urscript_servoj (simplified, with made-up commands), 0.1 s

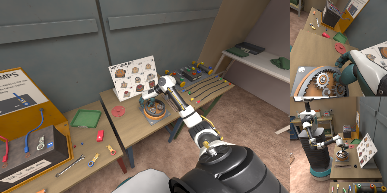R joints 21 39 96 75 -87 -50, 482 -323 68, 1 9 -100, 49 87 8, 24, tips 15 27 124, 24 66 126, 7 67 125, -10 40 65, -22 39 58. Torso joints 292. Base. Camera 99 -49 648, 57 -39 -72, -53 -85 4
servoj([0.3686, 0.6760, 1.6809, 1.3056, -1.5247, -0.8640])
rq_move(191)
set_thumb([0.015, 0.027, 0.124])
set_index([0.024, 0.066, 0.126])
set_middle([0.007, 0.067, 0.125])
set_ring([-0.010, 0.040, 0.065])
set_little([-0.022, 0.039, 0.058])
set_torso([0.292])
set_base([0.000, 0.000, 0.0000])

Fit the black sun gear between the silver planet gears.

servoj([0.3842, 0.7038, 1.7147, 1.3324, -1.5430, -0.8211])
rq_move(192)
set_index([0.024, 0.067, 0.125])
set_ring([-0.010, 0.040, 0.066])
set_little([-0.022, 0.039, 0.059])
set_base([0.000, 0.000, 0.0001])
